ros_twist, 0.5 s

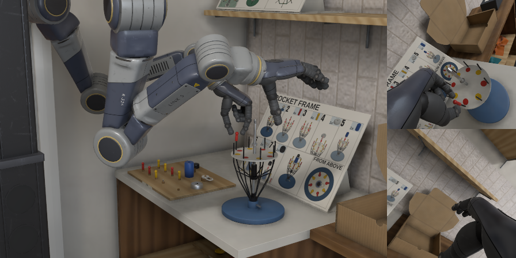R 380 -359 377, 57 -9 -82, 81 -14 57, 96, tips 15 -12 123, 21 106 124, 4 106 125, -13 107 122, -28 104 102. L 517 -31 230, 0 0 -100, -74 67 0, 7, tips 15 -31 124, 15 -62 126, 6 -43 74, -10 -40 66, -21 -39 59. Base. Camera -487 -1110 597, 60 76 -24, 78 -62 0

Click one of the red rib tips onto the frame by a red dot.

right_twist: {linear: {x: 0.000, y: 0.000, z: 0.000}, angular: {x: 0.00, y: 0.00, z: 0.00}}
right_gripper: {position: 0.096}
right_thumb: {thumb_x: 0.000, thumb_y: 0.000, thumb_z: 0.000}
right_index: {index_x: 0.000, index_y: 0.000, index_z: 0.000}
right_middle: {middle_x: 0.000, middle_y: 0.000, middle_z: 0.000}
right_ring: {ring_x: 0.000, ring_y: 0.000, ring_z: 0.000}
right_little: {little_x: 0.000, little_y: 0.000, little_z: 0.000}
left_twist: {linear: {x: -0.001, y: 0.001, z: -0.016}, angular: {x: 0.00, y: 0.00, z: 0.00}}
left_gripper: {position: 0.000}
left_thumb: {thumb_x: 0.000, thumb_y: -0.017, thumb_z: 0.000}
left_index: {index_x: 0.004, index_y: 0.019, index_z: 0.000}
left_middle: {middle_x: 0.000, middle_y: 0.000, middle_z: 0.000}
left_ring: {ring_x: 0.000, ring_y: 0.000, ring_z: 0.000}
left_little: {little_x: 0.000, little_y: 0.000, little_z: 0.000}
cmd_vel: {linear: {x: 0.000, y: 0.000}, angular: {z: 0.000}}
